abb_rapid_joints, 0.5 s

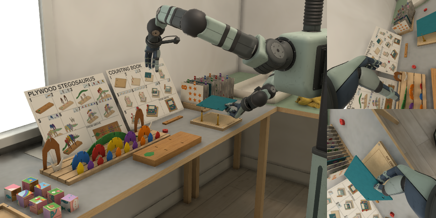R joints 70 18 58 110 -13 86 90, 482 -10 96, 97 23 7, 12 -19 -97, 0, tips 14 33 104, 20 44 106, 7 43 104, -8 36 46. L joints 148 61 36 92 50 -22 -79, 530 373 325, -1 0 -100, -91 41 1, 81, tips 13 10 103, 18 -89 104, 3 -89 105, -11 -90 102. Torso joints 748. Base. Camera -914 1408 694, 76 -57 -30, -60 -80 0
T_ROB_R: MoveAbsJ [70.1,17.9,57.8,110.5,-13.2,85.6,90.5], vmax, fine, tool0;
T_ROB_R: g_MoveTo 0.0;
T_ROB_R: Set_thumb [13.9,33.2,104.1];
T_ROB_R: Set_index [20.1,44.2,105.5];
T_ROB_R: Set_middle [7.2,43.0,104.4];
T_ROB_R: Set_ring [-8.4,35.8,46.4];
T_ROB_L: MoveAbsJ [148.0,60.7,36.4,92.3,49.6,-22.1,-78.6], vmax, fine, tool0;
T_ROB_L: g_MoveTo 80.6;
T_ROB_L: Set_thumb [12.6,10.3,103.3];
T_ROB_L: Set_index [17.7,-89.0,104.3];
T_ROB_L: Set_middle [3.4,-89.5,105.3];
T_ROB_L: Set_ring [-10.6,-90.1,102.1];
Set_torso [748.0];
Set_base [0.0,0.0,0.0];

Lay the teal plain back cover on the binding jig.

T_ROB_R: MoveAbsJ [70.2,16.3,55.1,107.9,-13.8,84.9,92.6], vmax, fine, tool0;
T_ROB_R: Set_thumb [15.1,53.1,95.1];
T_ROB_R: Set_index [17.9,35.7,101.9];
T_ROB_R: Set_middle [4.7,34.2,99.7];
T_ROB_R: Set_ring [-8.4,35.9,46.4];
T_ROB_L: MoveAbsJ [147.9,60.7,36.4,92.4,49.5,-22.0,-78.6], vmax, fine, tool0;
Set_base [0.1,-0.1,0.0];
